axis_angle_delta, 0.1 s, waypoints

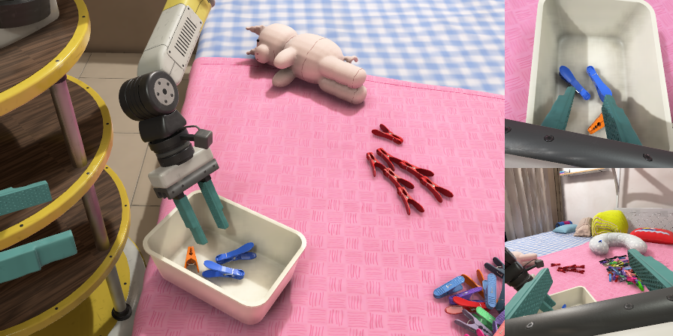R 516 -14 880, 23 97 -7, 95 -21 22, 110. L 430 263 581, 51 2 -86, 5 -100 0, 41. Camera 952 -124 1298, -55 51 -66, 68 73 0

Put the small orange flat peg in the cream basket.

right position: 0.0 0.1 0.0; rotation: 0.25 -0.95 -0.19 0.1
left position: -2.2 0.0 7.9; rotation: 0.48 -0.55 -0.68 0.1; gripper: 8.1
